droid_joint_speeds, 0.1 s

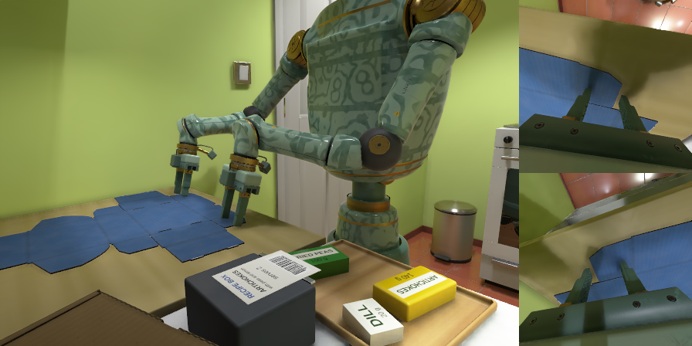R joints 24 42 -28 92 71 -89 41, 485 -334 16, 25 9 -96, -12 99 6, 51. L joints 32 -1 -51 84 44 -110 93, 449 -15 16, 27 -3 -96, -11 99 -6, 50. Torso joints 358. Base. Camera 743 677 279, -47 -86 -20, -88 48 -3

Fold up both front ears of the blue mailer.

[0.02, -0.04, -0.03, 0.00, -0.03, -0.02, 0.04, 0.54, 0.05, -0.07, -0.01, -0.12, -0.03, 0.05, -0.01, 0.55, 0.001, 0.000, 0.000, 0.00]
